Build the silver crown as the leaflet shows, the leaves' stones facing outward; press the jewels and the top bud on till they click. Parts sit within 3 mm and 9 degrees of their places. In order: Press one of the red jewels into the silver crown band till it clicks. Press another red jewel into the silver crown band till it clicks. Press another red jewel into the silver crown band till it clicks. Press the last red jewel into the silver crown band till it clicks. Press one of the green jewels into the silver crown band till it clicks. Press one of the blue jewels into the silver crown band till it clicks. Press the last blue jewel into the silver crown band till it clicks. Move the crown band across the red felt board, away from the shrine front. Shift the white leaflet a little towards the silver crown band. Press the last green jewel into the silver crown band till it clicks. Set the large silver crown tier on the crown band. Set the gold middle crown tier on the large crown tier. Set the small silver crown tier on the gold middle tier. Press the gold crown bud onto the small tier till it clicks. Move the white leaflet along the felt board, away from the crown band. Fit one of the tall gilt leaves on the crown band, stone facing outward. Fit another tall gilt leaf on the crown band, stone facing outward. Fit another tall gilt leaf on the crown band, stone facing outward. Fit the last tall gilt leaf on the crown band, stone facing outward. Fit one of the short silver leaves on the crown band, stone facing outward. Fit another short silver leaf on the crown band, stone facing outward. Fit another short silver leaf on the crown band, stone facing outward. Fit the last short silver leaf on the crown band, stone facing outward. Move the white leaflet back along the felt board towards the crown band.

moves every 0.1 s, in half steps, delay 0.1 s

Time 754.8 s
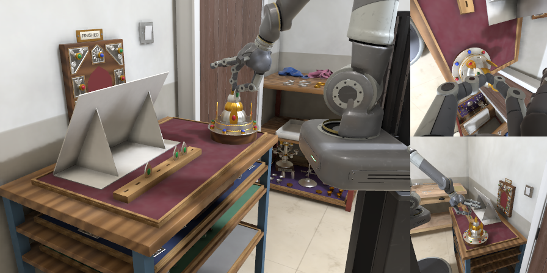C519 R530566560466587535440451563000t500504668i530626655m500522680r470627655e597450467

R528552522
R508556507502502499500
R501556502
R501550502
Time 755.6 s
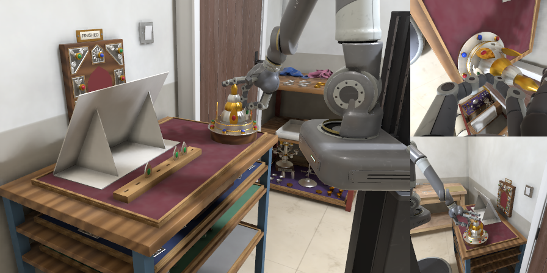C519 R541584568469588537444452567000t500504668i530626655m500522680r470627655e582451478

R497506499
R497512499503500501500
R500512500
R500510500
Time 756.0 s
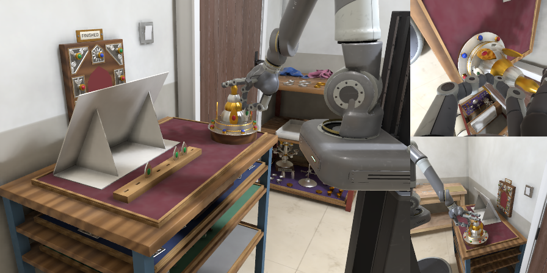C519 R540586567469587538444451567000t500504668i530626655m500522680r470627655e580451479

R499510498500498500500
R499512498
R500512500
R500512500
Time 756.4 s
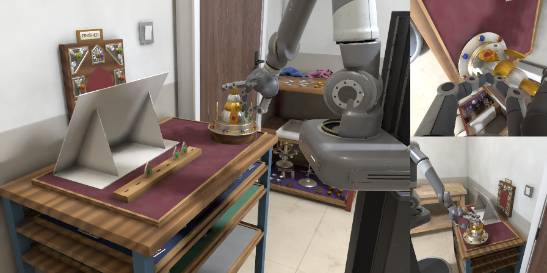C519 R540588567468587538443451566000t500504668i530626655m500522680r470627655e578452481

R500512500
R500510500
hold
hold
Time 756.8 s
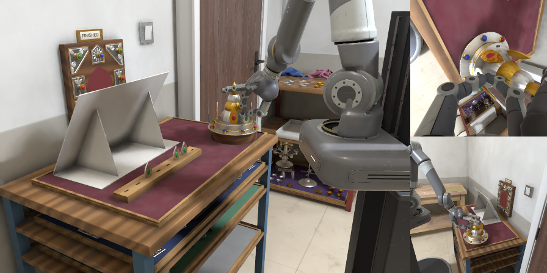C519 R540591568468587538444451566000t500504668i530626655m500522680r470627655e576452483

Rt500488507m500503500
R500502500t500478510m500505500
Rt500472511m500505500
Rt500481507
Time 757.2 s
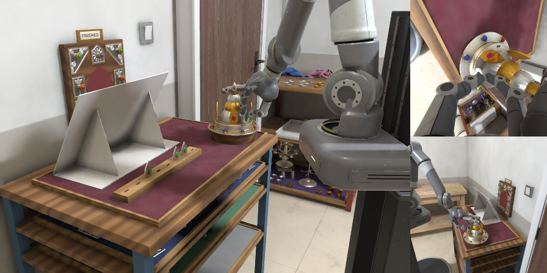C519 R540591567468587538444451566005t500496673i530626655m500524680r470627655e576452483

Rt500498500m500500499
Rt500507497
Rt500509496
Rm500500499
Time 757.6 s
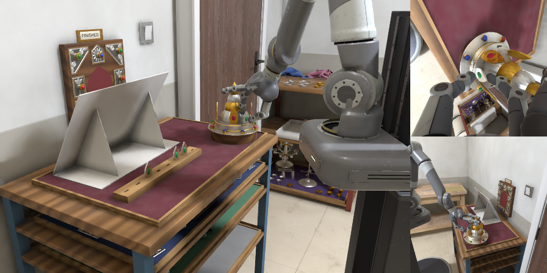C519 R540591567468587538444451566020t500483677i530626655m500526679r470627655e576452483

hold
Rt500502499
hold
Rt500501500
R500496500
R499480498
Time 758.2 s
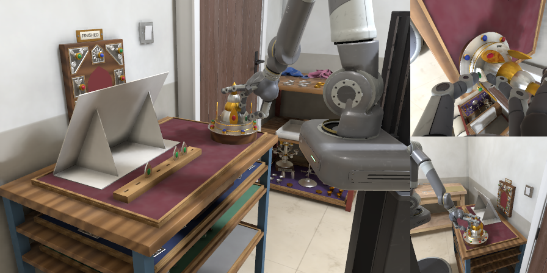C519 R540591567468587538444451566014t500489675i530626655m500526678r470627655e576452483

R499462498
R499456498
R493458495
R484460490500498500500
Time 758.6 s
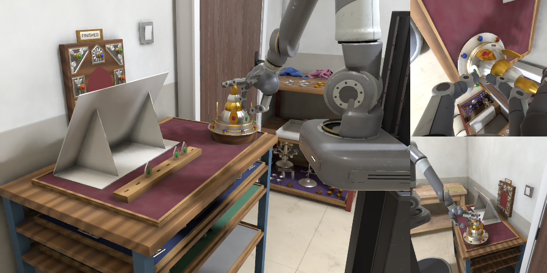C519 R540584567468587538444450566014t500489675i530626655m500526678r470627655e582451478

R482462486500496500500
R482462486
R465474473499494498500
R433498448497488499500
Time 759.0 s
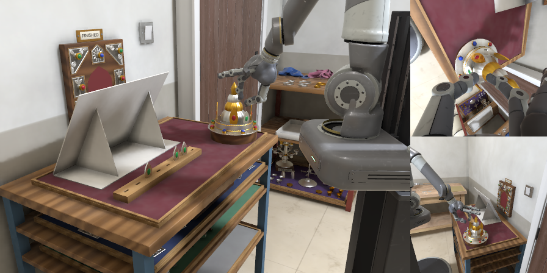C519 R536575564467587538442450565014t500489675i530626655m500526678r470627655e591450472

R412518431497484499500
R405528426499482498500
R407530425500482500500
R408530424498484501500
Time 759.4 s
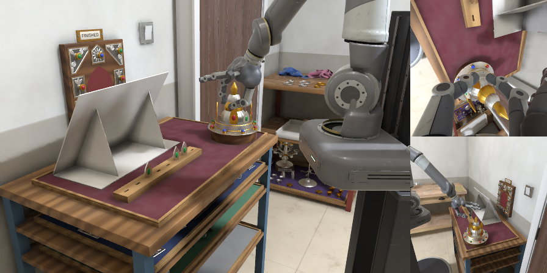C519 R518578551465588533435452558014t500489675i530626655m500526678r470627655e588450472

R407530425498484501500
R407530425498482501500
R413532429498484501500
R423538437500486500500
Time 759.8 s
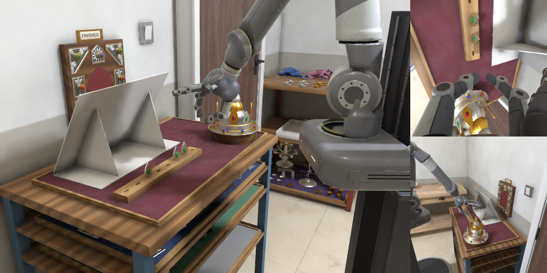C519 R498585534461588527428453550014t500489675i530626655m500526678r470627655e577451474

R443542454500488500500
R470544474
R491534491
hold
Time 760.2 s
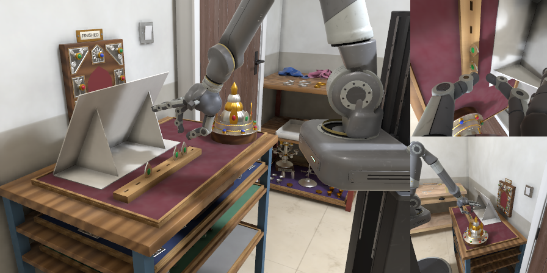C519 R485595524460588524424453544014t500489675i530626655m500526678r470627655e563454477

hold
R500498500
hold
hold
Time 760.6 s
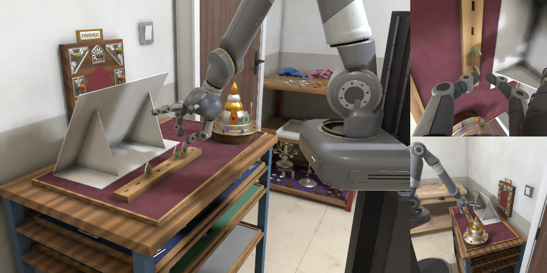C519 R485597524459588524424453544014t500489675i530626655m500526678r470627655e562455478

hold
R501500502
hold
hold
hold
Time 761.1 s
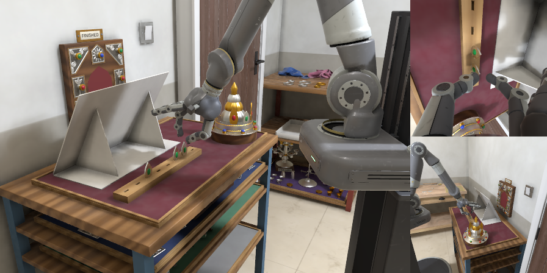C519 R485597524459588524424453544014t500489675i530626655m500526678r470627655e562455479

R501512502500496500500
R501522502
R499524503498496501500
R499522498
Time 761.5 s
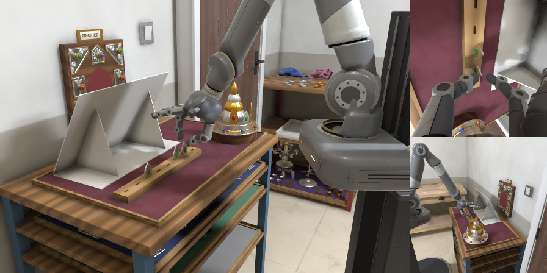C519 R485600524459588523423453543014t500489675i530626655m500526678r470627655e560455482

R500516500
R499514498
R500510500
R500506500
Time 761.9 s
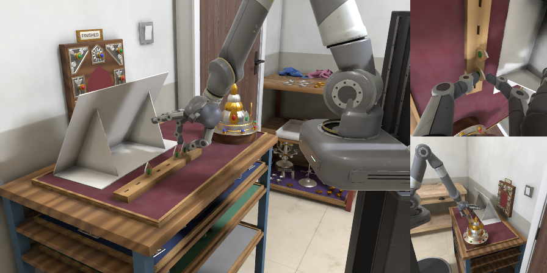C519 R485603524458588522423453542014t500489675i530626655m500526678r470627655e558457486

R500504500
hold
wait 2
Rt500514492m500490500
hold
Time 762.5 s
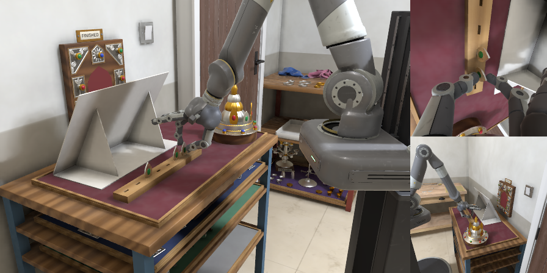C519 R485604524458588522423453542014t500489675i530626655m500526678r470627655e557457487

hold
Rt500509494m500494499
Rt500509494m500490497
Rt500510494m500485495
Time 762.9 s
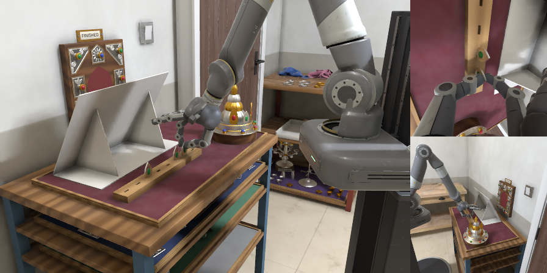C519 R485604524458588522423453542000t500500669i530626655m500521680r470627655e557457487

Rm500484494
Rt500508497
Rt500506498
hold
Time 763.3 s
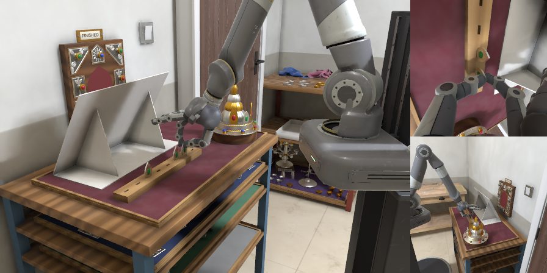C519 R485604524458588522423453542000t500503667i530626655m500521680r470627655e557457487

hold
R502478499
R503460501
R508464503500496500500
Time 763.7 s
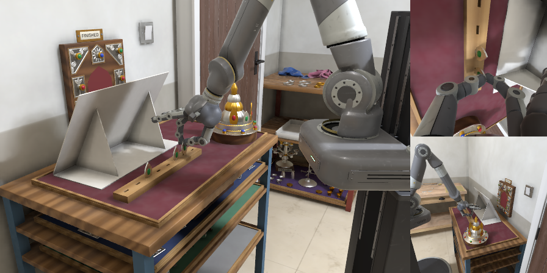C519 R485601524458588522423453542000t500503668i530626655m500522680r470627655e559457486

R511478510500492500500
R514484515499492498500
R515482513500492500500
R516480510500492500500
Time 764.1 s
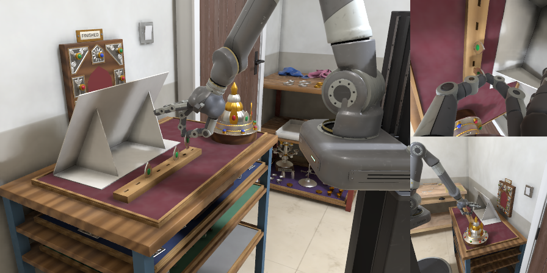C519 R488596526458588520420453538000t500503668i530626655m500522680r470627655e567454485

R517482512500492500500
R515482513500492500500
R515484513500492500500e526498503
R518488514500490500500e524498504
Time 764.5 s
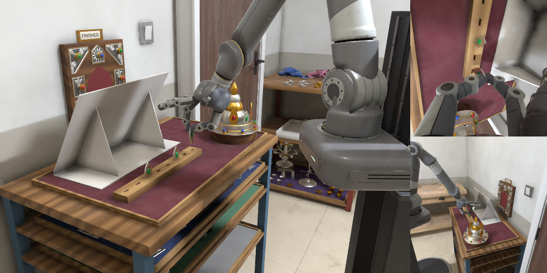C519 R491592529457588518418453533000t500503668i530626655m500522680r470627655e574453487

R518492516498490501500e524500509
R521492516498490501500
R521490516500488500500
R521490516500488500500
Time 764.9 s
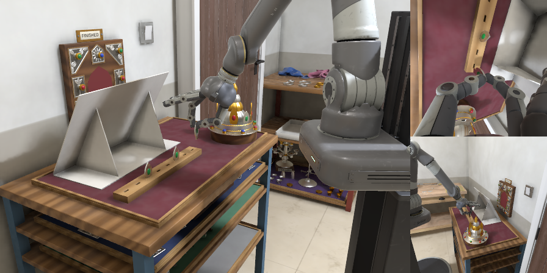C519 R496590532455588514416453526000t500503668i530626655m500522680r470627655e580453488

R518490516500490500500
R518492516500490500500e506498495
R521490516500488500500e505496491
R535484527500482500500e511498490
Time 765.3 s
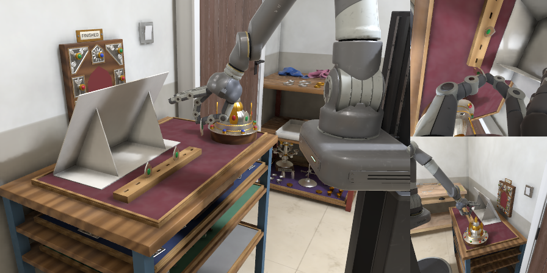C519 R500588535454588510414453519000t500503668i530626655m500522680r470627655e583453488

R556476542500472500500e515498495
R565472549498466501500e514500502
R574466558498460501500e510502513
R581462568499452498500e507506528
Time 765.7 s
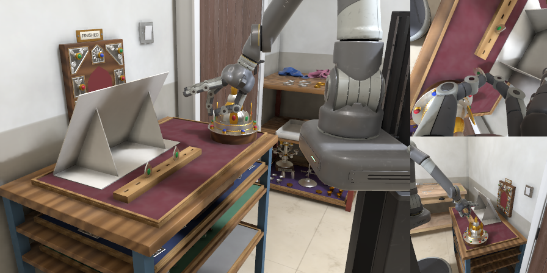C519 R512582545452588499412452499000t500503668i530626655m500522680r470627655e586452487

R585460572499448498500e510510544
R586460574499448498500e511516557
R578462580499452498500e515522568
R568466587497456499500e518530580
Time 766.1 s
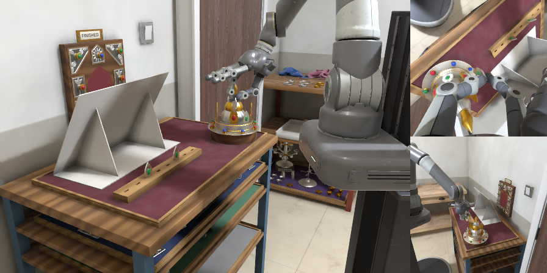C519 R531572560455588482420452465000t500503668i530626655m500522680r470627655e588454495

R554472599497466499500
R539480610499474498500
R522502611499482498500
R512528605499490498500
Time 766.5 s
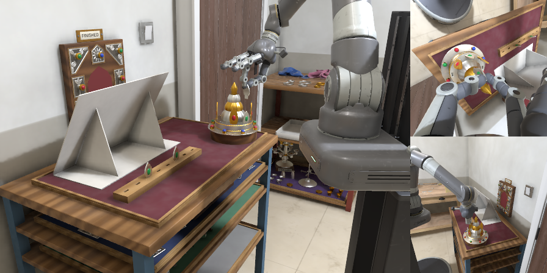C519 R542566582461587471431451447000t500503668i530626655m500522680r470627655e592462514

R507558574502494499500
R502574537502498499500
R499568512
R499554503
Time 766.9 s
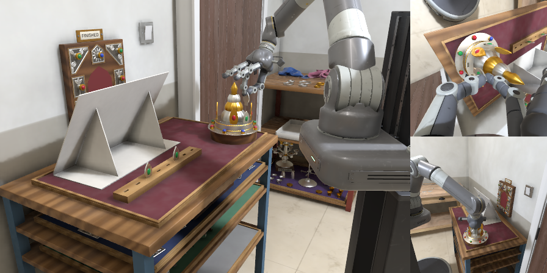C519 R543579596462587468433451445000t500503668i530626655m500522680r470627655e593475531

R500530500502500499500
hold
hold
hold
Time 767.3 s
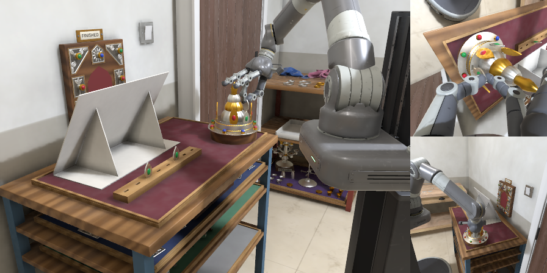C519 R543584596463587469433451444000t500503668i530626655m500522680r470627655e593477534

hold
R502508499498500501500
R502516499497500504500
R500516500
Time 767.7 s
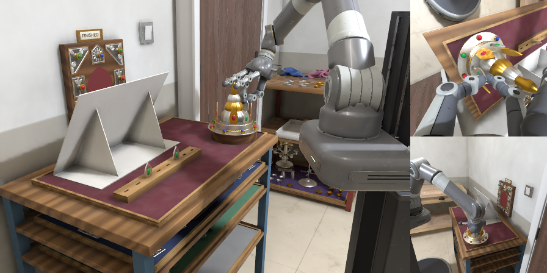C519 R543586596462587468433451445000t500503668i530626655m500522680r470627655e593478534

R500512500498500501500
R499510498
R500512500
R502512499
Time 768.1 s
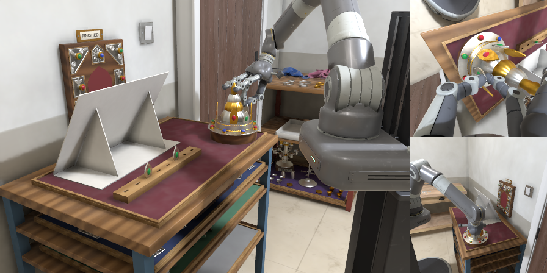C519 R543589596461586467434449445000t500503668i530626655m500522680r470627655e593480536

R500512500
R500512500
R500510500
hold
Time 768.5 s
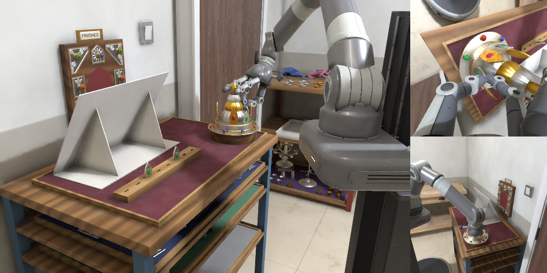C519 R543591596461586467433449445000t500504668i530626655m500522680r470627655e593481537

hold
R500502500
hold
Rt500489506m500503500
Rt500476511m500504500
Rt500471512m500505500
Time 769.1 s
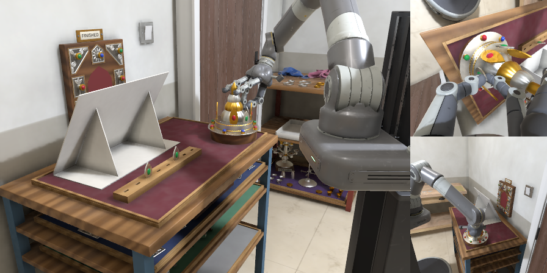C519 R543592596461586467434449445000t500503668i530626655m500523680r470627655e594481537

Rt500477508m500503500
Rt500498501m500501499
Rt500508497
Rt500511496
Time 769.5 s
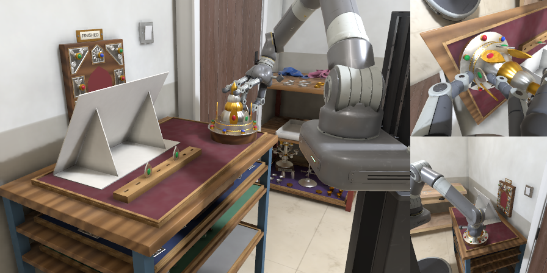C519 R543592596461586467433449445024t500479679i530626655m500526679r470627655e594481538

Rt500508497m500500499
hold
hold
R500472500
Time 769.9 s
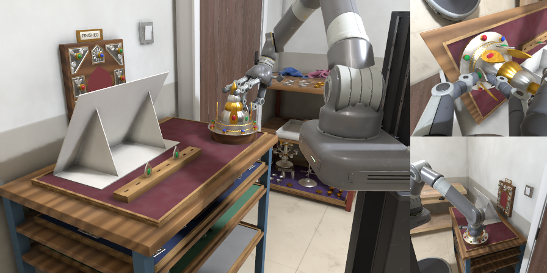C519 R543592596461586467433449445014t500488675i530626655m500526678r470627655e593481537

R500440500
R500410496500502500500
R497396488500504500500
R489406459500512500500
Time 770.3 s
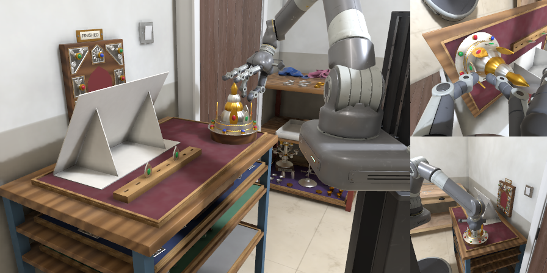C519 R543580596461586468433449446014t500489675i530626655m500526678r470627655e593476533

R480428425500524500500
R473468402500532500500
R468502391499536498500
R468520387499538498500
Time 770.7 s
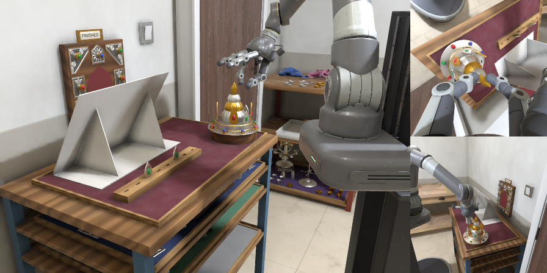C519 R538565578456587477423450460014t500489675i530626655m500526678r470627655e592462512

R467522385500538500500
R463522385500538500500
R453524387499538498500
R436524398499538498500
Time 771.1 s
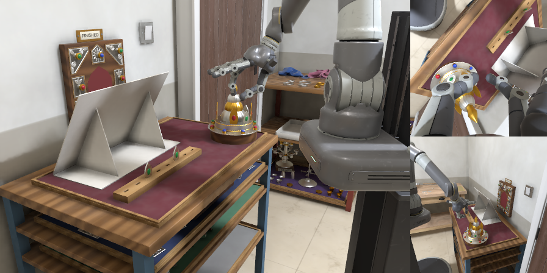C519 R530570553452587492414451485014t500489675i530626655m500526678r470627655e587452486

R421522409500538500500
R412522422500536500500
R406522432499534498500
R417516447500528500500
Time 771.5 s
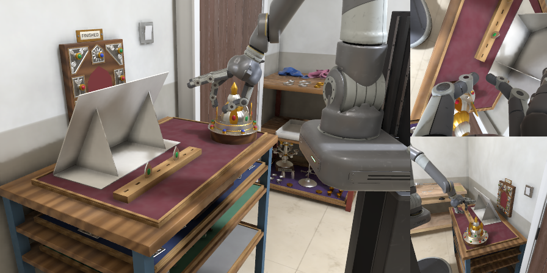C519 R512575534453588506413452511014t500489675i530626655m500526678r470627655e584450467

R434512458500522500500
R443508465500518500500
R448508469500516500500
R460508477501512502500
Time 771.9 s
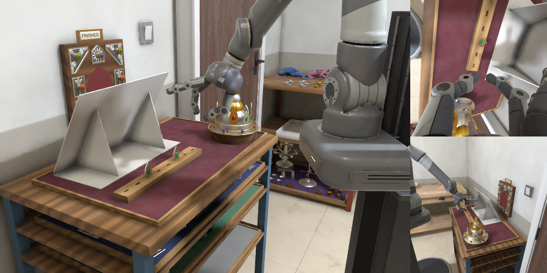C519 R499578526455588514415453525014t500489675i530626655m500526678r470627655e583450466

R473506484501508502500
R478508486498508501500
R478508486498508501500
R479508488500506500500
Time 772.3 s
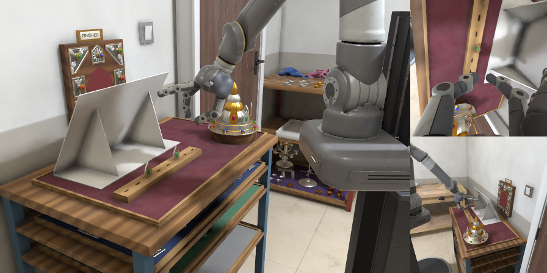C519 R491580521456588517418453533014t500489675i530626655m500526678r470627655e581450470

R479506488500506500500
R479506488500508500500e496502529
R478506486500508500500
R476506487500508500500
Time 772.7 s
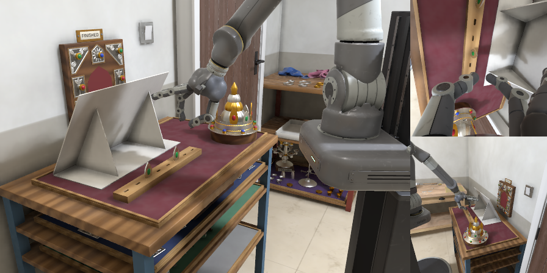C519 R487582518458588520420453537014t500489675i530626655m500526678r470627655e580451474

R478512486500506500500
R483522488500506500500
R484528490500506500500e474508528
R484530490501506502500e470508525
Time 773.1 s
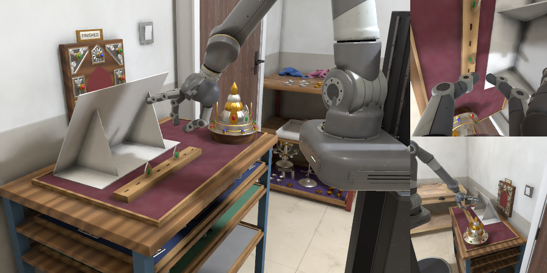C519 R483585516459589521421453540014t500489675i530626655m500526678r470627655e576452480

R485530492501506502500e467508520
R487530491500506500500e465510519
R491538495e463512520
R497538499
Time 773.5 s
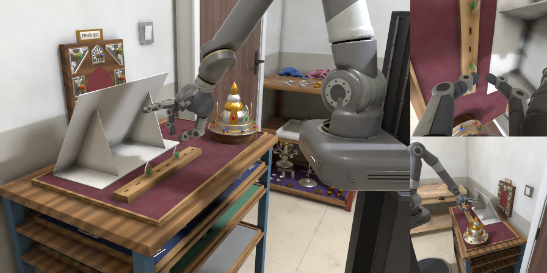C519 R479593514459588523423453544014t500489675i530626655m500526678r470627655e569454485

R500522500
hold
hold
hold
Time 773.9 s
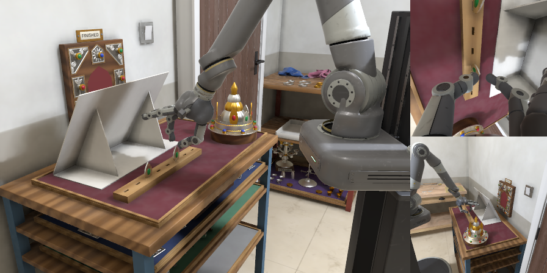C519 R479597513459588523423453544014t500489675i530626655m500526678r470627655e564456488

R501510502
R501520502
R500524500
R500522500
